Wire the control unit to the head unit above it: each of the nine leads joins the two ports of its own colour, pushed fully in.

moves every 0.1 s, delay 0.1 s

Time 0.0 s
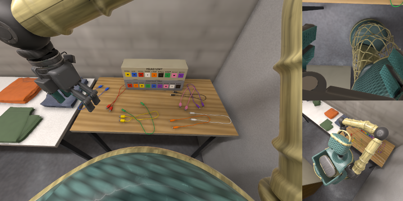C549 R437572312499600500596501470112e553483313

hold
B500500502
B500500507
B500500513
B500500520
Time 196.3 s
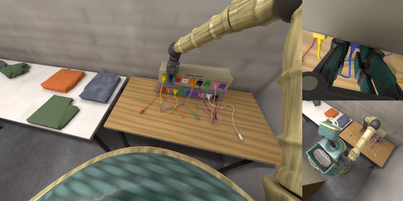C549 R536629413500600499597500477017e582503327

R500502503501500500500
R500502503502500500500
hold
hold
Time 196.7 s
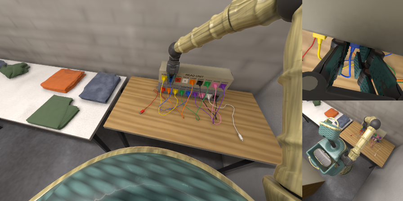C549 R536629412500600499597500477017e581502325

hold
hold
R500500502502500500500
R500500501502500500514
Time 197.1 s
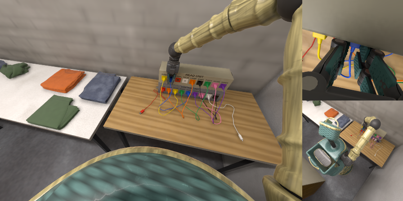C549 R536629413500600500597500477017e581503325

R500500500
hold
R499499499
R499496498
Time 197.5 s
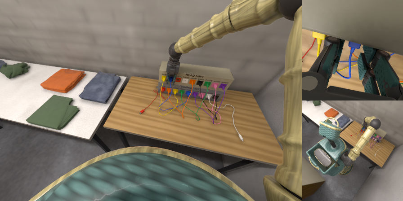C549 R536629412500600501597500477031e581502324

R499490496
R497482493500498500500
R488476484500487500500
R478475476500474500517e509485486
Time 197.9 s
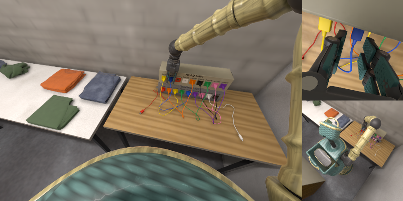C549 R535624410500600501598500481031e581498322

R470484473500463500500e512494492
R466498474500456500500e510504500
R464509476499454500500e507512507
R463513477499453500500e506516511
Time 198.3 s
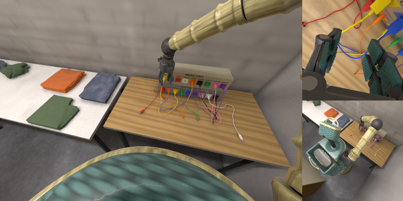C549 R524618400500600502596500530048e585495319

R463516477499453500500e504519513
R464518478499453501500e501522515
R465521479499453501500e499524516
R467523480500453501500e497526517
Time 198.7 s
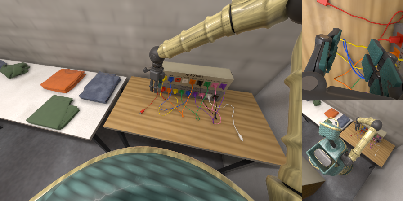C549 R506626389499600500545500589048e586503324

R469527481500453500500e495529518
R471529482500453500500e494531519
R474533484499453500500e493533519
R478536486499454501500e492536519
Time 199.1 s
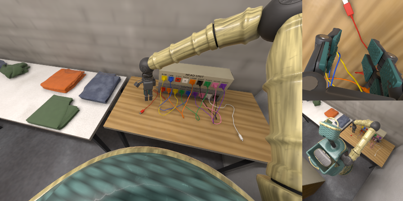C549 R493638381499600500475500597048e584515332

R483541489500458501500e493536517
R488543493500465501500e493534515
R494535496500480500500e494527511
R498524498500493500500
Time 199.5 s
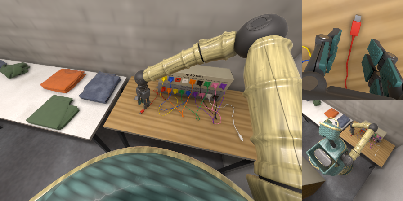C549 R486656377499600498426501568048e580531340

R499512499
hold
hold
hold
R501504501501500500479
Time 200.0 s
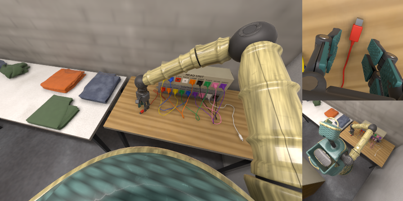C549 R486660376499600498425501566048e579535341

R501509501
R500515501501500500500
R501520502
R501518501501501500500e496511504
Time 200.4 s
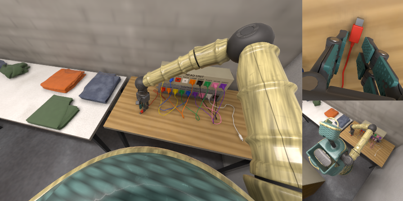C549 R486664377499600500425500566027e578537342

R500511500e498508503
R500505500e500503501
Re499500500
R500501500500500499472
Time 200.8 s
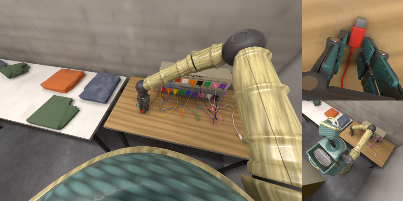C549 R486670377499600500425499566027e577540343

hold
hold
hold
hold
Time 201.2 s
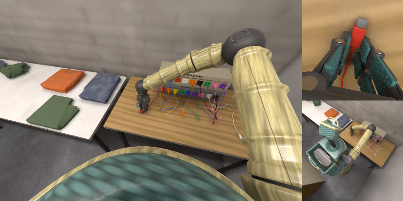C549 R486670377500600500425500566017e576540343

hold
R500493499
R500482499e506490496
R501465500500501500500e511480492
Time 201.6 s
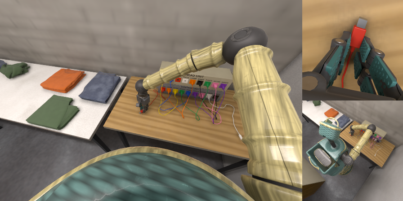C549 R486669377500600500425500566017e576539343

R502452501500505500500e512471488
R506446502500521500500e511462484
R509448501500536500500e509459482
R516451503499543500500
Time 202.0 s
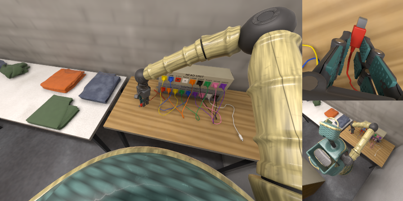C549 R488647377500600501441499581017e580527338

R523455504499545500500
R531461505500545500500e515462475
R537466505500545500500e518467474
R541472506500545500500e518470474
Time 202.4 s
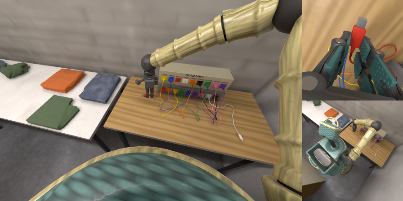C549 R499629379500600501505499600017e586509328

R545478508500545500500
R548485509500545500500
R549489509500545500500e512479479
R549493512500546500500e510483482
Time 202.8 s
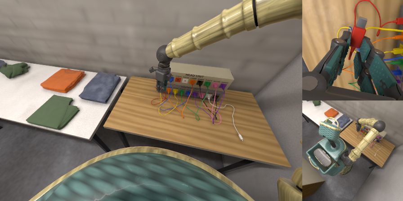C549 R519620383499600501567500574017e593496317

R548497516500545500500e504487486
R545503521500545499500e498492493
R541509526500544499500e493498501
R532517531500537499500e488506511
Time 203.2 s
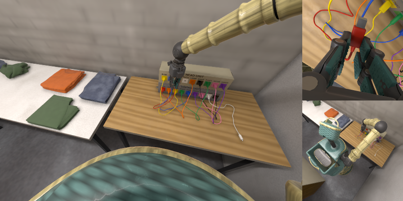C549 R540620390500600501599500514017e596491311

R522522532501528499500e487514518
R512521526501516499500
R505515517
R501507508
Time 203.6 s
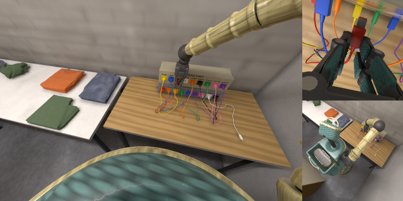C549 R549628402500600501598500479017e592496316

hold
hold
R499499499500500500500
hold
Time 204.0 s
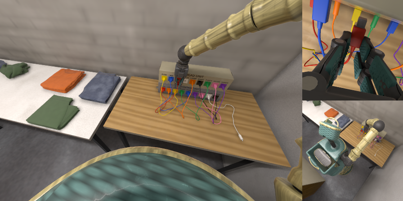C549 R549629403501600501598500479017e591498318

R498499502500501500500
R497499504500502500500
R498499504500502500500
R500499504
R502499505
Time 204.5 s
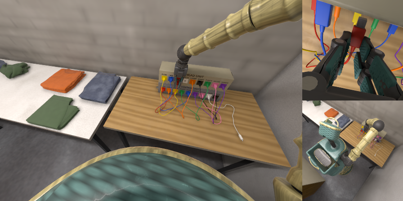C549 R548629405501600501597500477017e590498319

R502500506
R501500506
R500499506
R501499506
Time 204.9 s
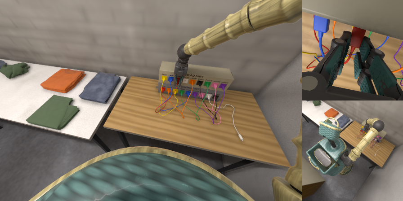C549 R549629407500600500597500477017e590499320

R501499507
R501499508
R501499509
R501499510
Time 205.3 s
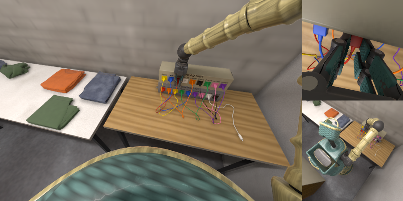C549 R549629409500600500597500476017e590500321

R502500511
R502499511
R502499513
R502499515
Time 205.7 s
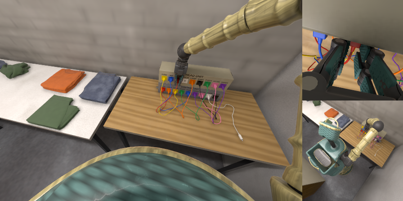C549 R549629410500600499597499477017e590502323

R503499517
R500501503502500500500
hold
hold
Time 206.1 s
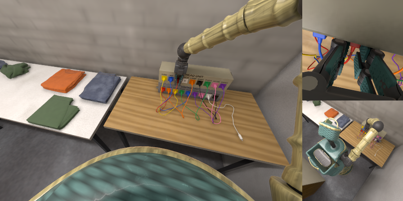C549 R549629410500600499597499477017e590501322

hold
hold
hold
R499500503e493495499
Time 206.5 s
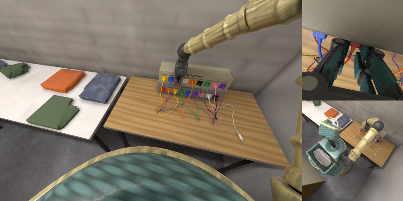C549 R549629409501600500597499477017e590501322

R499499503502500500500e480489498
Re469485498
Re465485498
R500499503e464486498
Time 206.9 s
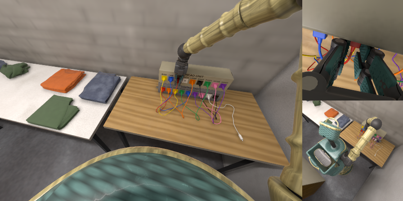C549 R549629409500600500597500477017e583497321

Re463488498
Re463490499
Re463491499
Re464493499
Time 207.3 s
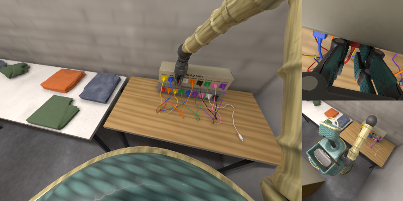C549 R549629409500600500597500477017e569493321

Re470496498
hold
hold
hold
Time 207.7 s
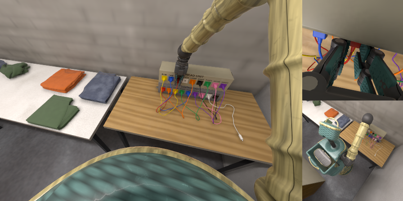C549 R549629409500600500597500477017e559491320

R500498502
R500498501501501500514
hold
R499499500
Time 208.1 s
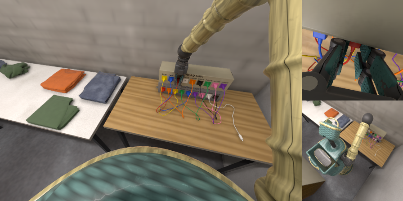C549 R549629409500600500597500477027e558491320

R499499499
R500497498
R500490497
R500480495
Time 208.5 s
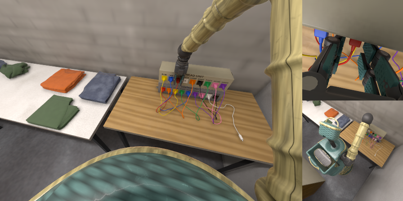C549 R549628409500600501597500476031e558490319

R505466487500505500500
R512458478500512500517
R525466468500523500500
R537482462500532500500
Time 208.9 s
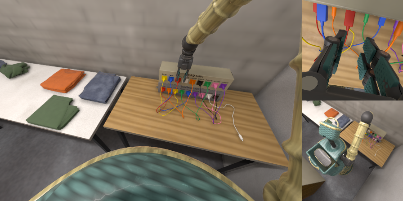C549 R552615403500600501595500468031e558481310

R543497461500536500500
R545506462499537500500
R545512462499537500500
R545515463499537500500
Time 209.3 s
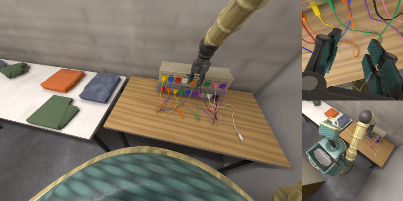C549 R572613385500600501561501421048e556471300

R545517464499537500500
R544519465500537499500
R544521465500537499500
R543521465499537499500
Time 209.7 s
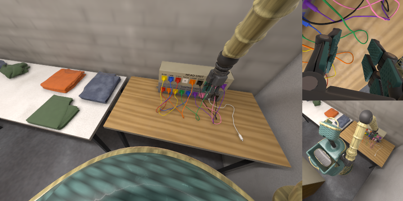C549 R591621369501600501510501400048e557470299

R543522466499537500500
R544523466500536500500
R544524466500536499500
R543524467500537499500
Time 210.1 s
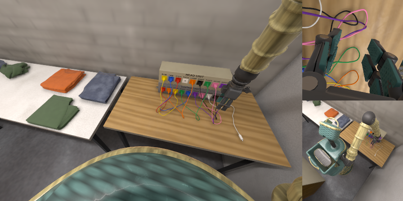C549 R610631354500600500455500411048e563474302

R542525467500537499500
R542525467499536499500
R541527467499536500500
R540529468500536500500
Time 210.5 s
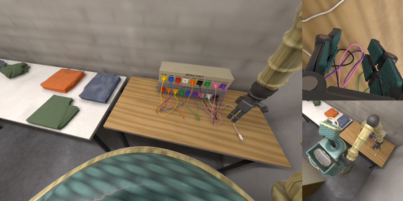C549 R629642340500600499414500448048e574480308

R538532470500535499500
R533533473500531499500
R521528483500520499500
R510520492500508499500
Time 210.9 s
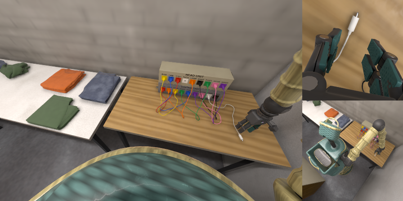C549 R645656327499600500400499495048e589490313

R502510497
hold
R499500500
hold
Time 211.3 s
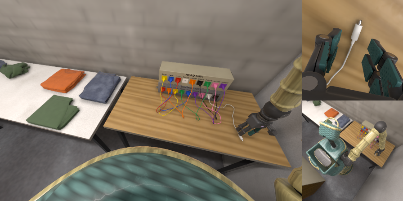C549 R646660326500600500400500499048e595494314

hold
hold
R499502501500501500475
R498505502
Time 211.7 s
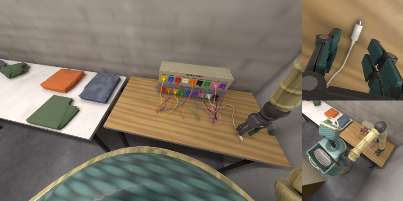C549 R646660326500600500400500499048e595494314

R498510503500502500500
R499514503500503500500
R499516502
R499516500
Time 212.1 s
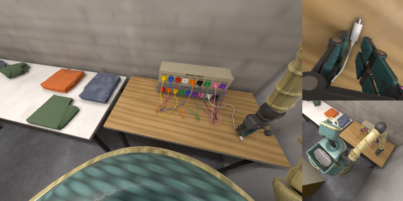C549 R646665327500600499400500502023e596497316

R499512500
R500508500
hold
hold
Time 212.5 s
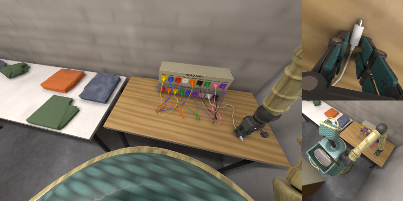C549 R646670327500600499400500502023e600501317

hold
R499500500501500500477
hold
R500499499500500500500
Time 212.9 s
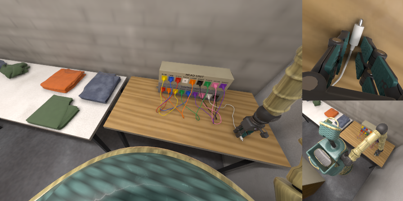C549 R646670327500600500400500502019e601501316

hold
R499500500
hold
hold
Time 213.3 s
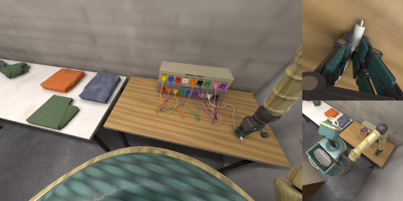C549 R646670327500600500400500502012e601501316

hold
hold
R500491500
R500481500500499500500
R498465501500492500500
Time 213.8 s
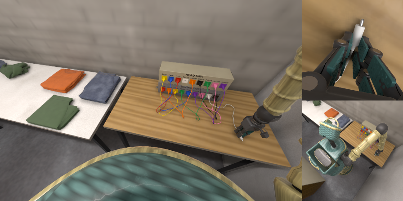C549 R645669327500600500400500502012e600500316

R497451502500482500500
R493443504499472500500
R487442507499465500500
R479445513499462500500
